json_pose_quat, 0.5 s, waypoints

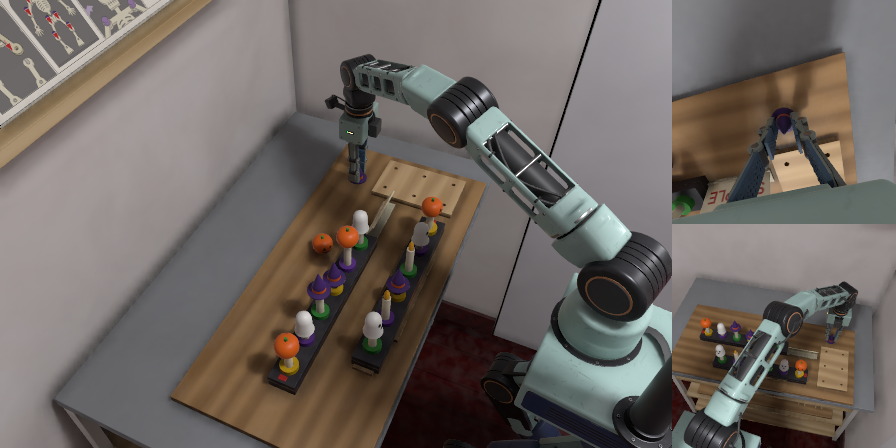R 653 -241 43, 1 0 -100, 13 -99 0, 25. Base. Camera 90 715 1035, 38 -57 -73, -84 -54 -1
{"arm": {"position": [0.653, -0.241, 0.043], "rotation": [0.002, 0.998, 0.066, 0.004], "gripper": 0.025}, "base": [0.000, 0.000, 0.000]}

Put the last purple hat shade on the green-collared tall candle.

{"arm": {"position": [0.631, -0.223, 0.101], "gripper": 0.019}}
